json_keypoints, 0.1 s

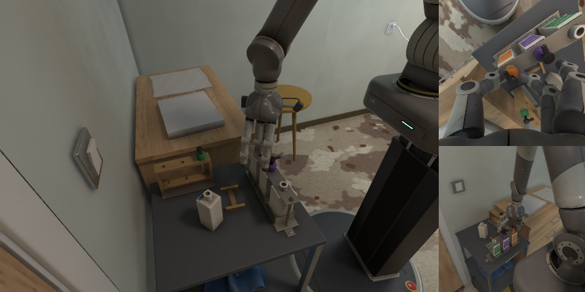R 463 -65 1007, 4 7 -100, 47 88 8, 23, tips 0 -24 175, 30 94 176, 0 22 177, -30 94 176. Base. Camera 636 487 1461, -6 -78 -62, -99 13 -7
{"arm": {"points": [458.6, -72.6, 1126.8, 453.1, -83.6, 1005.5, 473.4, -45.4, 1008.9], "thumb": [0.0, -24.4, 175.3], "index": [30.3, 94.4, 175.7], "middle": [0.0, 22.3, 177.2], "ring": [-30.3, 94.0, 176.1]}, "base": [0.0, 0.0, 0.000]}

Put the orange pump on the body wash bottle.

{"arm": {"points": [458.9, -72.6, 1123.4, 456.8, -77.5, 1002.6, 470.1, -51.9, 1004.8], "thumb": [0.0, -11.8, 171.2], "index": [30.3, 94.8, 175.4], "middle": [0.0, 4.2, 170.3], "ring": [-30.3, 94.0, 176.0]}}
